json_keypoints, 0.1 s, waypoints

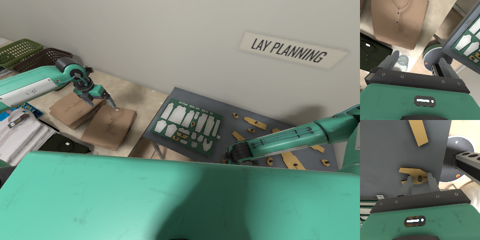R 293 -257 21, 0 0 -100, -98 17 -1, 40. L 485 438 250, 0 0 -100, 0 -100 0, 110. Base. Camera 122 6 746, 52 4 -86, 7 -100 0
{"right": {"points": [292.8, -256.4, 140.6, 322.7, -262.1, 20.8, 264.0, -251.7, 20.5]}, "left": {"points": [485.5, 438.1, 369.6, 485.5, 373.0, 249.7, 485.4, 503.0, 249.5]}, "base": [0.0, 0.0, 0.000]}

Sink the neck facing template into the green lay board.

{"right": {"points": [292.7, -257.8, 140.0, 302.8, -258.6, 20.0, 283.1, -255.1, 20.0]}, "left": {"points": [486.0, 437.9, 370.1, 486.0, 372.8, 250.2, 486.0, 502.8, 250.1]}, "base": [-0.1, -0.2, 0.000]}
